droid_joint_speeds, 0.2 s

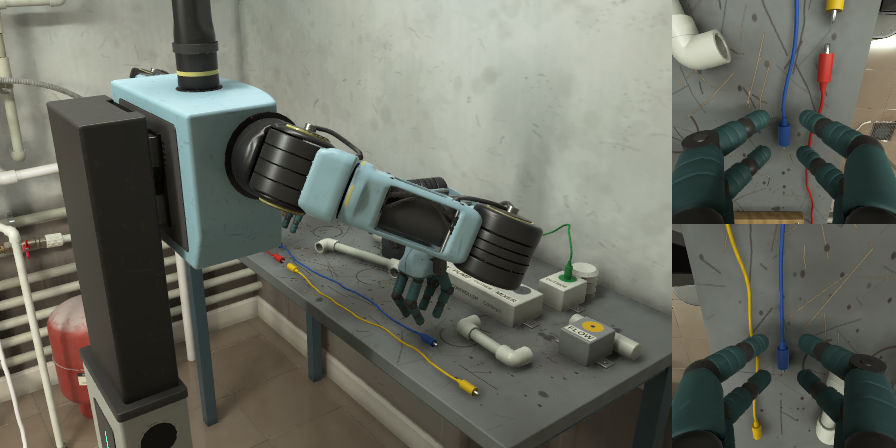R joints 63 44 -86 115 -114 86 -110, 390 -135 908, -1 -2 -100, 100 1 -1, 25, tips 19 -21 131, 19 20 131, -19 20 131, -19 -20 131. L joints 79 81 -103 114 -102 70 -144, 383 368 908, -1 1 -100, -100 -1 1, 25, tips 19 21 131, 19 -20 131, -19 -20 131, -19 20 131. Torso joints 775. Base. Camera -327 -917 1511, 52 77 -38, 82 -57 -2

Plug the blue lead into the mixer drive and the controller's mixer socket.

[-0.04, 0.00, -0.01, -0.03, -0.01, -0.06, -0.03, 0.78, 0.000, 0.000, 0.000, 0.000, 0.000, 0.000, 0.000, 0.000, 0.000, 0.000, 0.000, 0.000, -0.03, -0.02, -0.02, -0.04, -0.02, -0.05, 0.00, 0.78, 0.000, 0.000, 0.000, 0.000, 0.000, 0.000, 0.000, 0.000, 0.000, 0.000, 0.000, 0.000, 0.000, 0.000, 0.000, 0.00]
